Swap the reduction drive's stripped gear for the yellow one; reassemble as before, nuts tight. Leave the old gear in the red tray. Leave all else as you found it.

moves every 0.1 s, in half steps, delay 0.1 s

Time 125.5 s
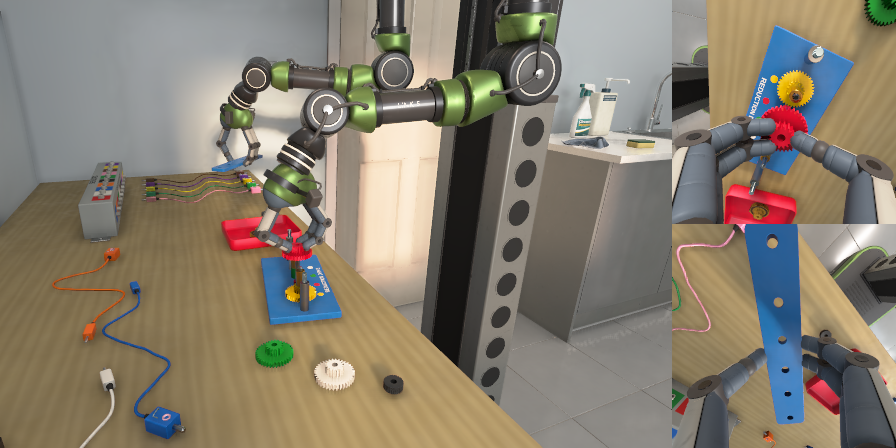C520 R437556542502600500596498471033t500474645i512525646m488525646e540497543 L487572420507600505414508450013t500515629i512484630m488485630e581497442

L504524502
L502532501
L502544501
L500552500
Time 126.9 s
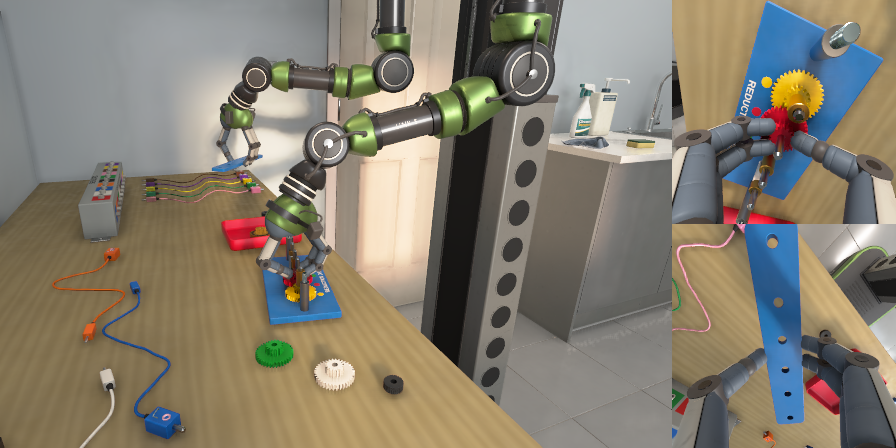C520 R437556542502600500596498471033t500474645i512525646m488525646e540497543 L487584420506600506414508450013t500515629i512483630m488485631e578497441

L502460501500500500500t500503500i500497500m500497500
L499434506500504500500t500504499i500496499m500497499
L500420515498506499500t500503500i500497500m500497500
L496438538498514499500t500503501i500499500
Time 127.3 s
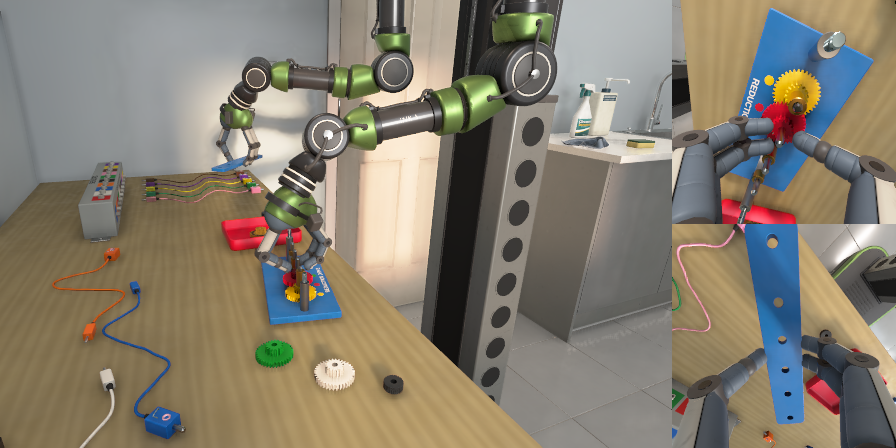C520 R437556542502600500596498471033t500474645i512525646m488525646e540497543 L486580421506600506414508450019t500518629i512481630m488483631e580497442

L492472556499518497500t500502501i500501500m500498500
L491518553499518497500i500501500
L493552534
L497564516
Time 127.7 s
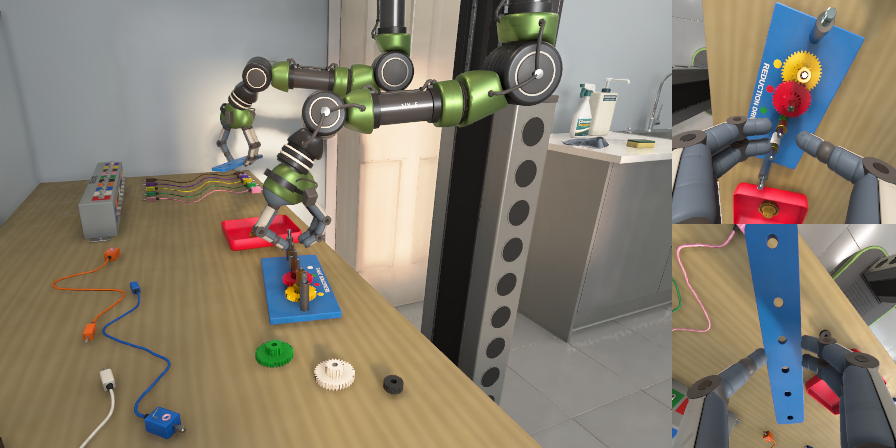C520 R437556542502600500596498471033t500474645i512525646m488525646e539497543 L485574428508600504410509457023t500520629i512480630m488480631e580497441

L500556504
L504536502
hold
hold
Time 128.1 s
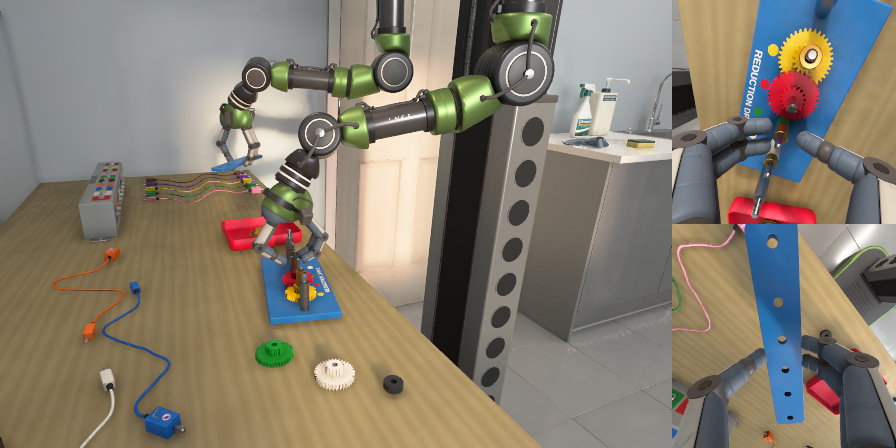C520 R437556542502600500596498471033t500474645i512525646m488525646e540497543 L485583429508600504409509459023t500521629i512480630m488480631e578497441

L502502501
hold
hold
Lt500496500i500504500m500504500
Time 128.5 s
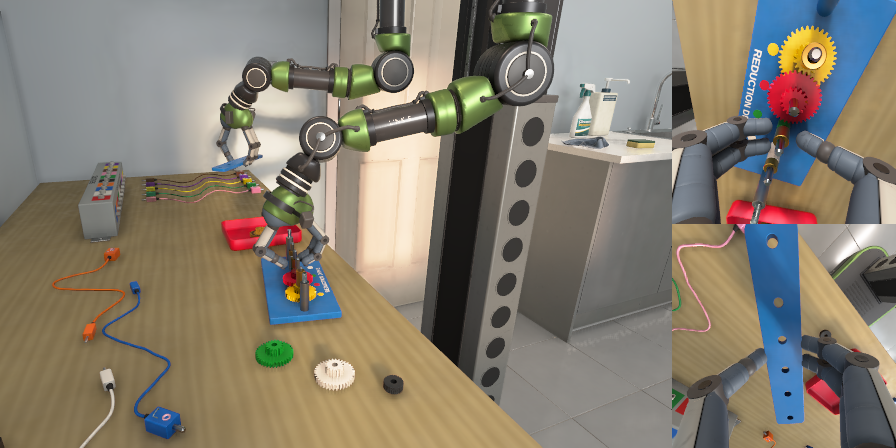C520 R437556542502600500596498471033t500474645i512525646m488525646e540497543 L485583429508600504409509459023t500521629i512480630m488480631e578497441

Lt500495500m500505500
Li500504500m500505500
Lt500495500i500504500m500505500
Lt500495500i500504500m500505500
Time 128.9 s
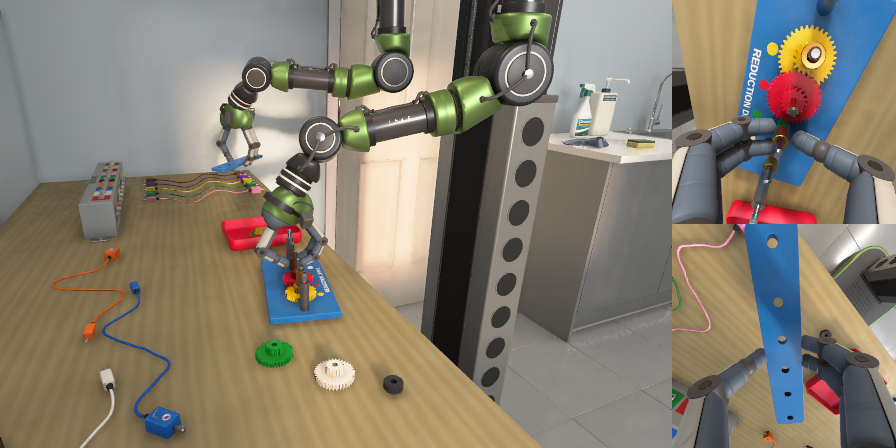C520 R437556542502600500596498471033t500474645i512525646m488525646e540497543 L485583429508600504409509459014t500516629i512484630m488485631e578497441

Lt500495500i500504500m500505500
Lt500495500i500504500m500505500
Lt500501500i500505500m500501500
Lt500499499i500501500m500501499
